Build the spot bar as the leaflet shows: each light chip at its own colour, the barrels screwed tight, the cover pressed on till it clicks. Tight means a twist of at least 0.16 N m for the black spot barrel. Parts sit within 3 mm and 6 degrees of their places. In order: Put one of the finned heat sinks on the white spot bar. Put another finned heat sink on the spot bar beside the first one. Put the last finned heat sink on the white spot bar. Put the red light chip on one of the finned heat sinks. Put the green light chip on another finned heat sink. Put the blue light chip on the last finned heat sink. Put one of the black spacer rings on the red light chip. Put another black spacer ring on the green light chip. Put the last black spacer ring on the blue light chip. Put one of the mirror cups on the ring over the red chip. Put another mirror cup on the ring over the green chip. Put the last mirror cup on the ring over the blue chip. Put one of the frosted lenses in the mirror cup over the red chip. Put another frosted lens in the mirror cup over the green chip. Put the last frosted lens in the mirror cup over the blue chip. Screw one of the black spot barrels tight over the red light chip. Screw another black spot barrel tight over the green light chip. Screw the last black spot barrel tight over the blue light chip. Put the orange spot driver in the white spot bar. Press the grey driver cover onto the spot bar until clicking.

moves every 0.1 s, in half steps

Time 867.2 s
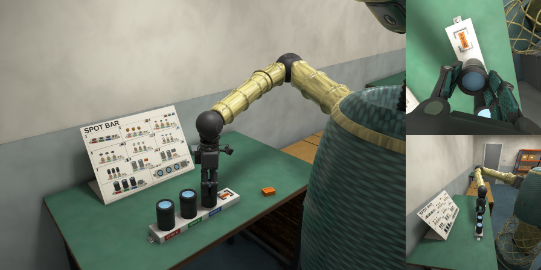C525 R503652468500600500505500400056e585568552

R500500500500598500500e500502500
R500500500500600500500
R500500500500600500500e500498500
R501500498500598500500
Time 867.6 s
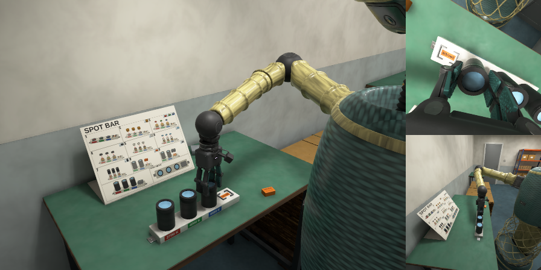C525 R503652468501600500428501430056e585568552

R501500498500598500500e502500501
R501500498500598500500
R501500498500598500500e502500501
R501500498500598500500
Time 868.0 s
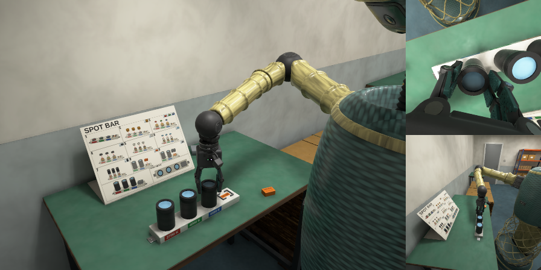C525 R503652468501600500400501498056e585567552

R501500498500598500500e503502502
R501500498500598500500
R501500498500598500500e503498502
R501500498500598500500
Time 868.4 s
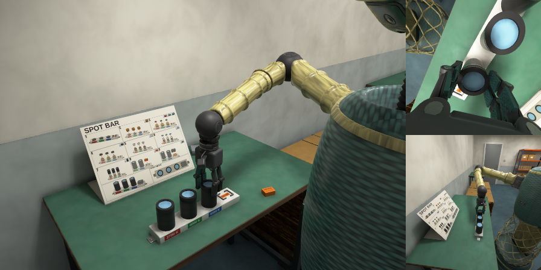C525 R503652468500600499426501568056e585567552

R501500498500598500500e501496498
R501500498500600500500e502504501
R501500498500600500500
R501500498500598500500e500498500
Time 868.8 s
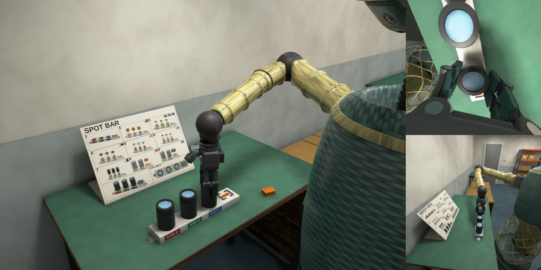C525 R503652468500600499493501600056e585566552

R501500498500600500500
R501500498500598500500e500500500
R501500498500598500500
R501500498500598500500e498498499
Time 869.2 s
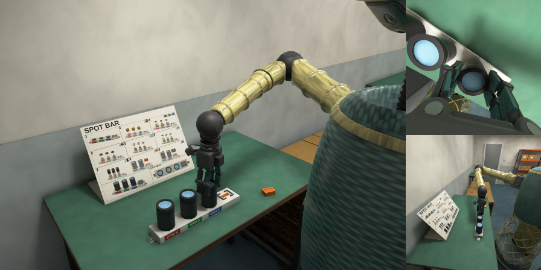C525 R503652468499600500563501577056e585566551

R501500498500600500500
R501500498500600500500e498498499
R501500498500598500500
R500500500500598500500e498498499
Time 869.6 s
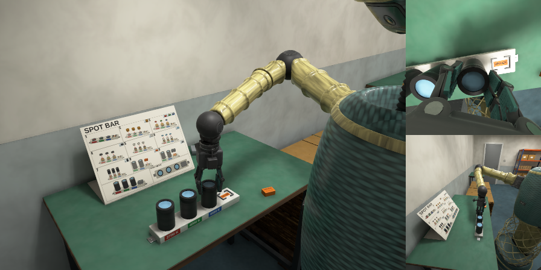C525 R503652468499600500599501512056e585565551

R500500500500590500500e499506502
R500500500500580500500
R500500500500556500500
R500500500500524500500
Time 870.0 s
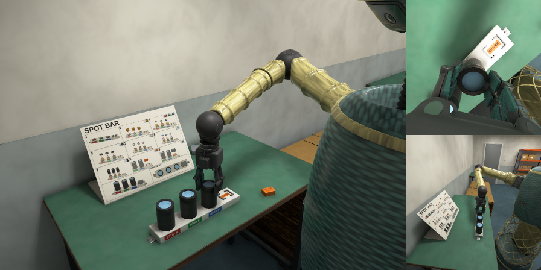C525 R503653468500600501589500455056e584564551

R500500500500506500500
hold
hold
R500500500500500500511
